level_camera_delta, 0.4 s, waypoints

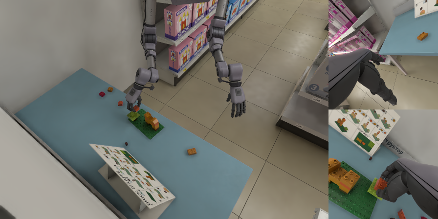R -216 1002 799, -1 100 -2, -67 -3 -74, 26, tips 15 26 124, 22 67 125, 5 66 125, -12 43 56, -28 40 50. L 358 958 750, 0 100 0, -14 0 99, 96, tips 15 12 123, 26 -105 124, 5 -106 125, -16 -106 122, -40 -102 103. Base. Camera 1121, -3 79 61, 100 4 0

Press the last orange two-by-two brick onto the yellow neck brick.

R570480464500505500485t503528490i499484495m500486494r500500500l500500500 L500500500500500500500 B500500500
